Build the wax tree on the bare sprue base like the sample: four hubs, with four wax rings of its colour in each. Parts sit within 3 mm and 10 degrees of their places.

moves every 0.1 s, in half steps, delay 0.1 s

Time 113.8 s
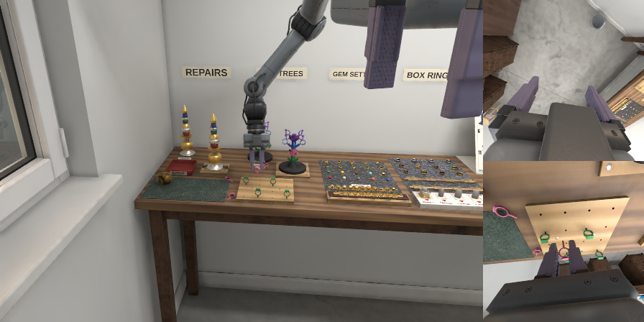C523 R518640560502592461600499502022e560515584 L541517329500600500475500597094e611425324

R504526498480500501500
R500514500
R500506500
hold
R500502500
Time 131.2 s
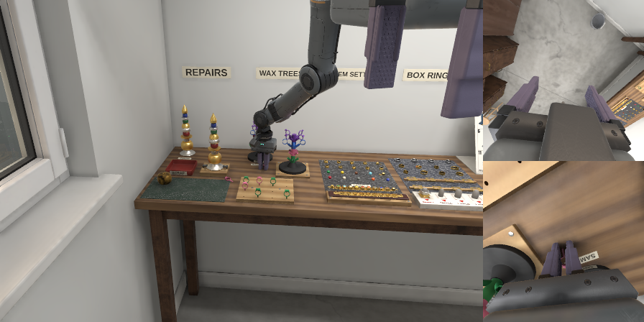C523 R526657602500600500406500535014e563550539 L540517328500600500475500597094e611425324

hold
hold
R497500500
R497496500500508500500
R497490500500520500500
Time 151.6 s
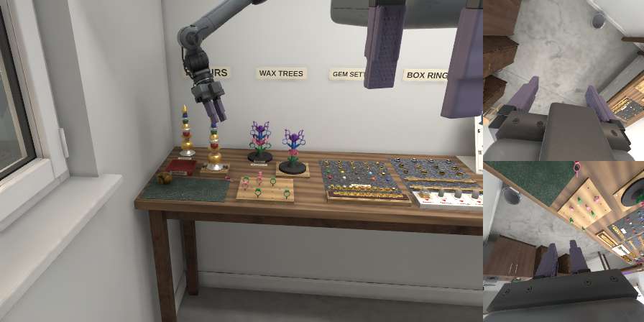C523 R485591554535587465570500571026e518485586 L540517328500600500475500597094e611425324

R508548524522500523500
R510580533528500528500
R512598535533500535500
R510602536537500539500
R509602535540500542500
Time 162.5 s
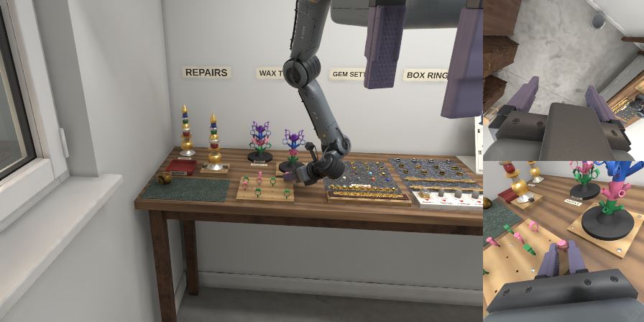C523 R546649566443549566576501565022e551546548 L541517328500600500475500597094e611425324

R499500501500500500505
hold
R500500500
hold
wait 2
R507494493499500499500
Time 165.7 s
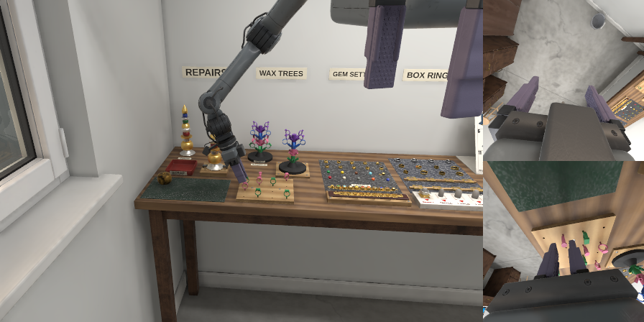C523 R505643548537593496511500599023e522522569 L541517328500600500475500597094e611425324

hold
hold
hold
hold
R506512500500498500500
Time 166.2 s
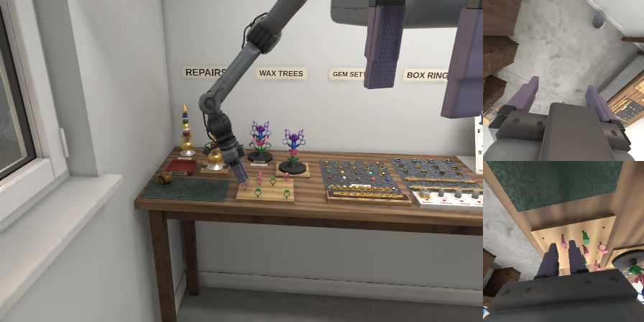C523 R505644548537593496511500599023e522522569 L540517328500600500475500597094e611425324

R510524501499498501500
R513528498
R510522498500500500487
R504512498
hold
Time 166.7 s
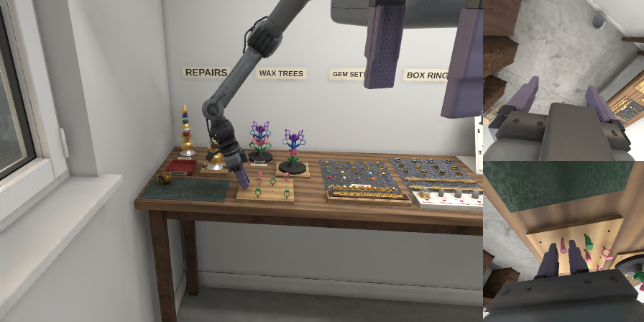C523 R508649548537593496510500600023e523525566 L541517328500600500475500597094e611425324

hold
hold
hold
R500498500
R500486500
R501474501
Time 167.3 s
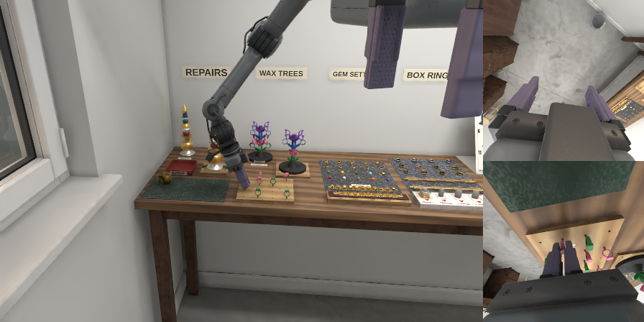C523 R508649548537593496510500600011e523525566 L541517328500600500475500597094e611425324

R517464505504504504500
R540460509510508509500
R567464518518514516500
R583468524522522526500
R592472529526526531500
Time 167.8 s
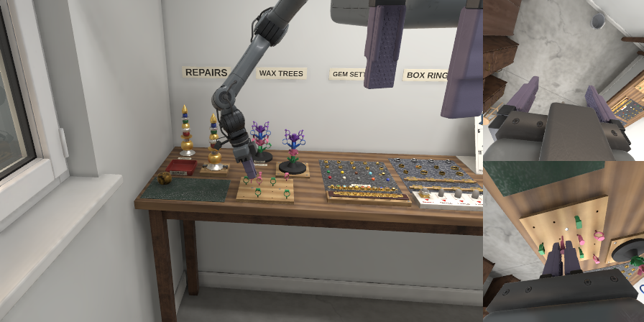C523 R516640550530595502516493598011e530515578 L540517328500600500475500597094e611425324

R592474535526528534500
R588478540524530536500
R586478548522530536500
R579480553519528536500
R575484557517526537500
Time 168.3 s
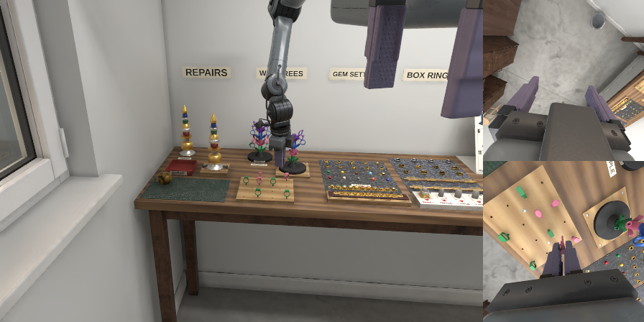C523 R541633560502598521546480586011e542499590 L541517328500600500475500597094e611425324

R572486563516522536500
R573486571513520533500
R562490572511516529500
R547496564508512524500
R525504547505508515500
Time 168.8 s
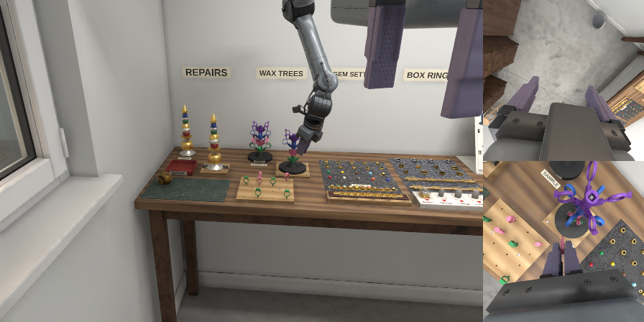C523 R561628578479591537569487571011e553500592 L541517329500600500475500597094e611425324

R507510531
R497510516500500503500
R496506507501500501500
hold
R499502499
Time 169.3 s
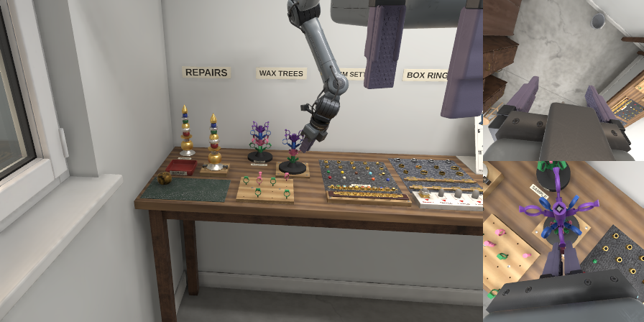C523 R564630586474588540572490568011e557502591 L540517329500600500475500597094e611425324

hold
hold
hold
R494504503499502499500
R492508506499504499500
R490508508
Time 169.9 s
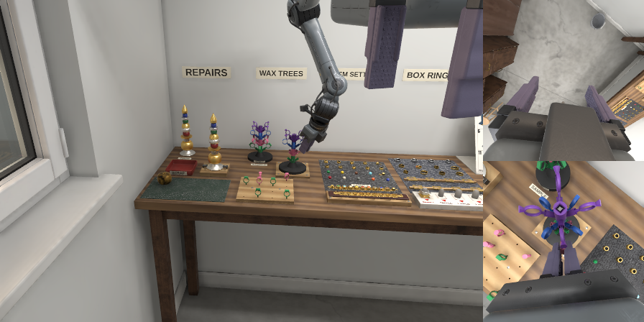C523 R563631586475588540573490568011e557502591 L541517328500600500475500597094e611425324

R496508504
R496506504
R495506506
R495506509
R496508507500500500508
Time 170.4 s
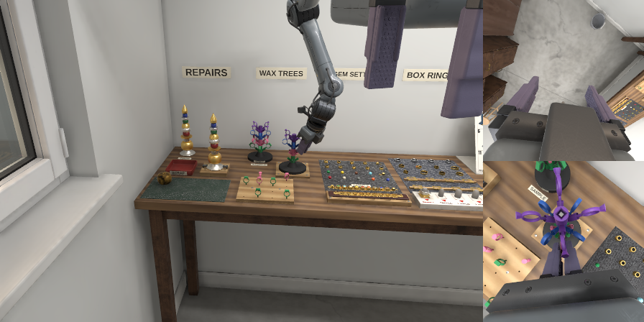C523 R562633588475588540573490567011e556503591 L540517328500600500475500597094e611425324

R497504503
hold
R500500500
hold
hold
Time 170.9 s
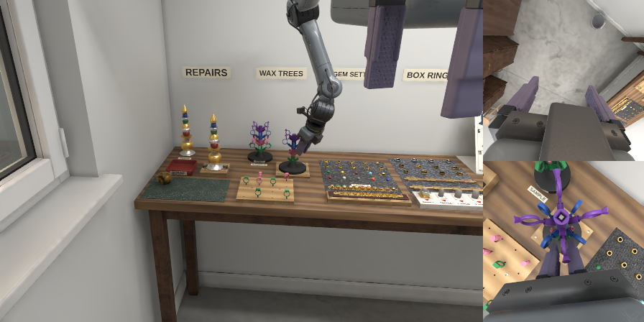C523 R561634589475588540574490567019e556503590 L540517328500600500475500597094e611425324

R500500500
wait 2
R511484485498498496500
R520470469497496492504
R514470458495490482500
R498480449490482472500
R465494446484476467500
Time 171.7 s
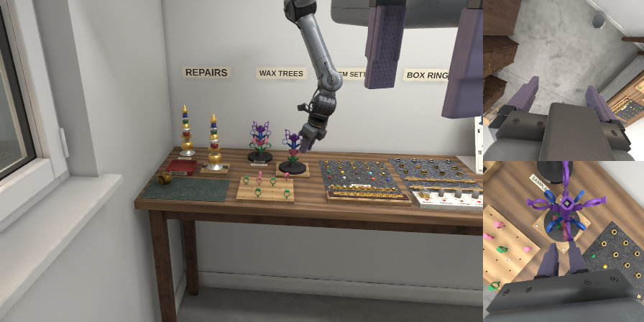C523 R564628581483592536568485572023e554499592 L541517328500600500475500597094e611425324

R438508446481472461500
R418514447481472461500
R411512449481474464500
R407510456480476468500
R405512459480478471500
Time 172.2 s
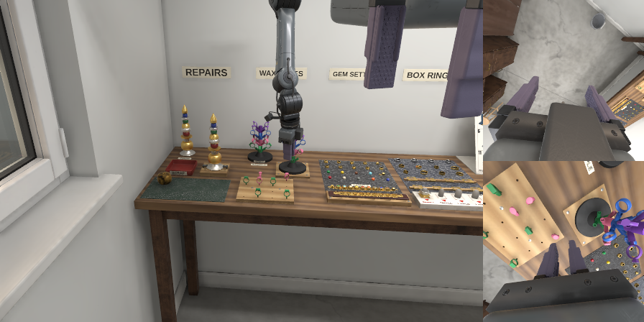C523 R545630567507598518542481589023e542493592 L540517328500600500475500597094e611425324

R403518464480478471500
R406524466479478473500
R420534476476478473500
R437544483475478474500
R466540490482482481500
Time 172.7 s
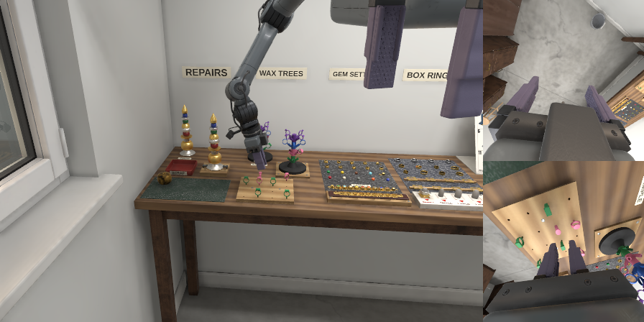C523 R521637559530595501518494598023e534507585 L540517328500600500475500597094e611425324

R493532496490490491500
R506520503496496496500
R504510501
hold
R501502501
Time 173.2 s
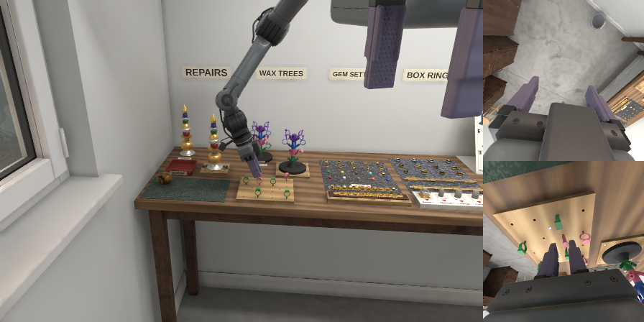C523 R518644558537593496511500599023e530517577 L540517328500600500475500597094e611425324

hold
hold
hold
R503506503492498500500
R504514504483496501500
R507516504486496501500
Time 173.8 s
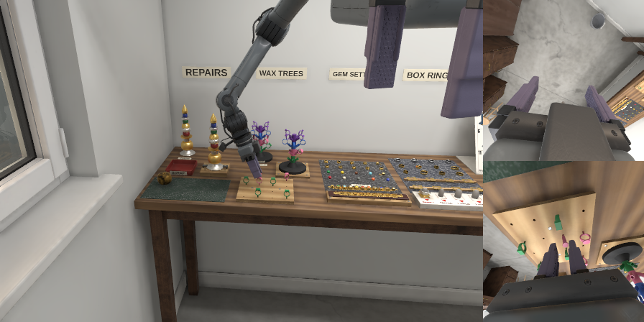C523 R519644558537593494510503599023e530517577 L540517328500600500475500597094e611425324

R507516501492498500500
R506518500494500500500
R506518500497500500487
R504512498
hold
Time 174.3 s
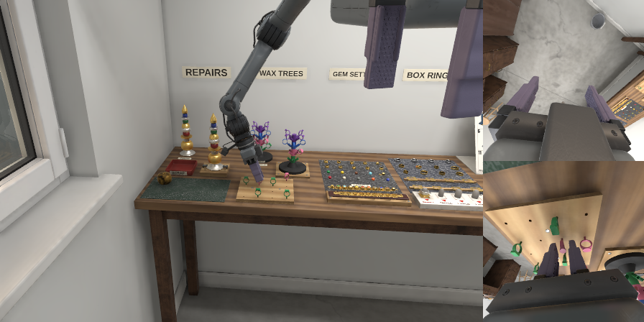C523 R521649559537592487508511599023e530520575 L540517328500600500475500597094e611425324

hold
hold
hold
R500496503
R500484503
R502472504500498500500
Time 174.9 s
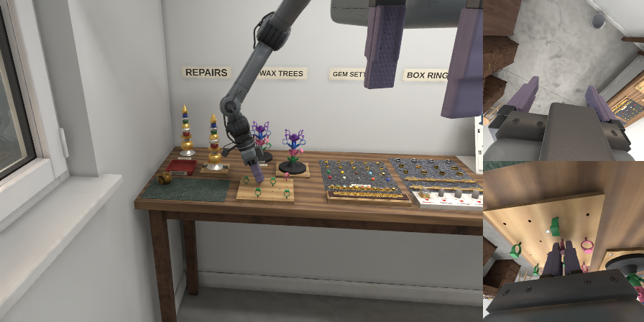C523 R521649559537592487508511599011e530520575 L541517328500600500475500597094e611425324

R512460514498494509500
R525450526494488516500
R542438543492486517500
R551432549491486519500
R560430549491488516500
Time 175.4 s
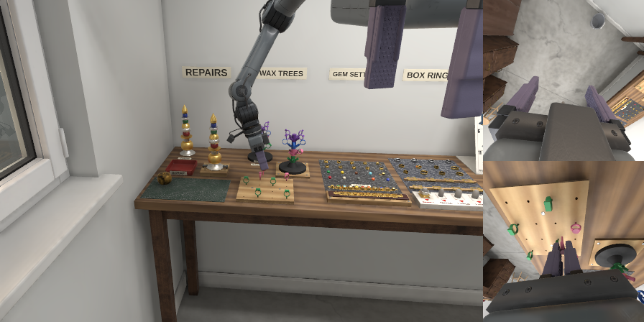C523 R526637564529595486499514599011e536504587 L540517328500600500475500597094e611425324

R564430545494488513500
R566430544494490513500
R569432546494490513500
R572436546496490513500
R573440545496490513500
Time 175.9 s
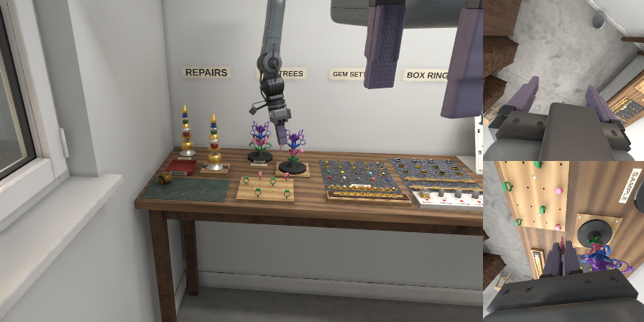C523 R544618577518597483486519597011e535474594 L540517328500600500475500597094e611425324

R576448550495488514500
R576458556495488517500
R574476564495486523500
R571494570496482526500
R559518575496476531500
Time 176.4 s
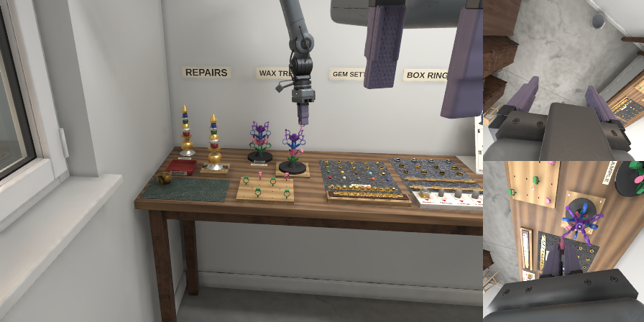C523 R565605592505598481472519594011e534467594 L540517328500600500475500597094e611425324

R539544573496472537500
R515566554498468541500
R492580530501468544500
R470580503502470542500
R457572485505474539500
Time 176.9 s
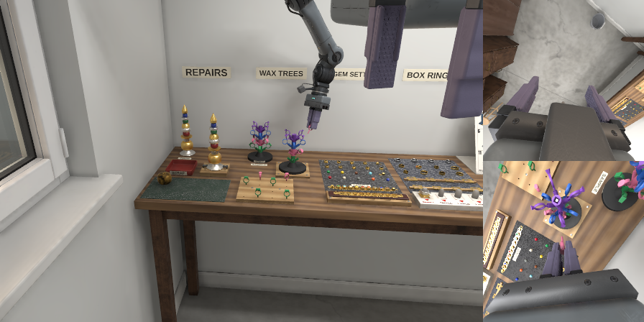C523 R574618609477594476442507582011e556493594 L541517329500600500475500597094e611425324

R458556481504484528500
R471536482502492515500
R481518491
R491508498503500503500
hold
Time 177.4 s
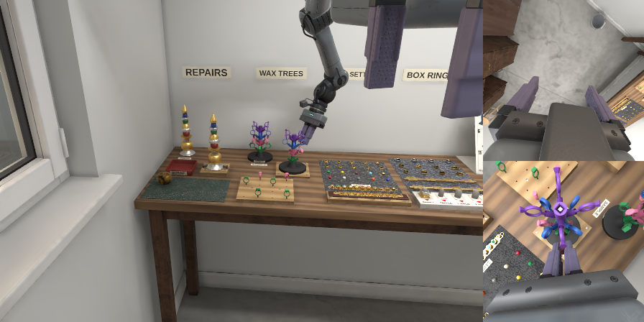C523 R565630604461588473431491572011e567509587 L540517328500600500475500597094e611425324

hold
R499500499
hold
hold
hold
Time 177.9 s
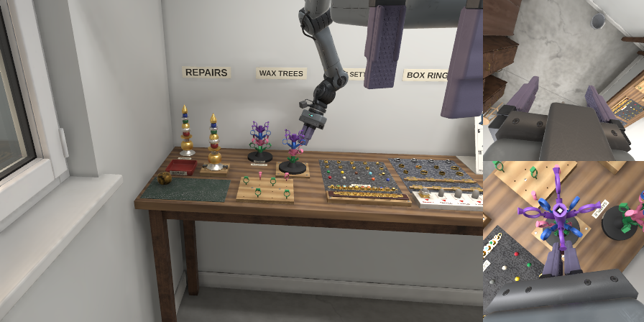C523 R565631604460588474432490572011e567509587 L540517328500600500475500597094e611425324

R500502497497504500500
R498504496497508500500
R497506494497508500500
R493504496
R493506496500500500500
